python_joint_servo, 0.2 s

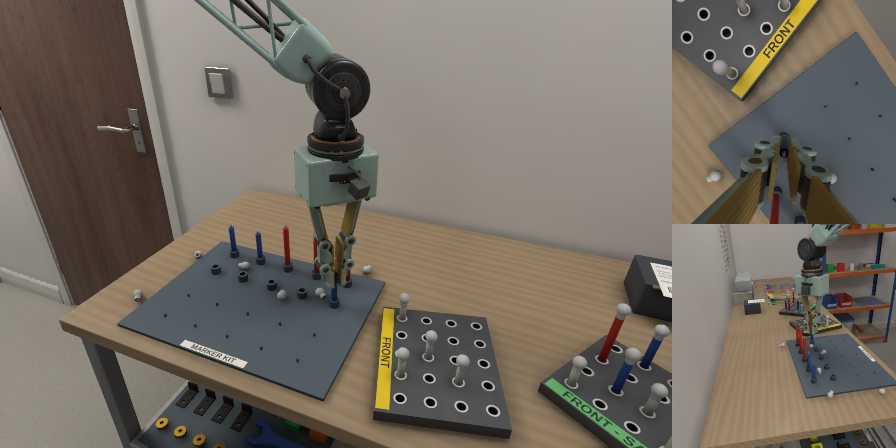R joints 7 39 92 0 49 81, 854 -96 86, 0 0 -100, -100 -4 0, 10. Torso joints 77. Base. Camera 639 -701 547, 30 82 -48, 94 -33 1
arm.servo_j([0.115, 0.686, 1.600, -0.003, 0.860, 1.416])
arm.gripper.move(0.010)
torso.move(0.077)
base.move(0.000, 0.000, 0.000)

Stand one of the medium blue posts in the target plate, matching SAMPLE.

arm.servo_j([0.116, 0.670, 1.586, -0.003, 0.889, 1.415])
arm.gripper.move(0.000)
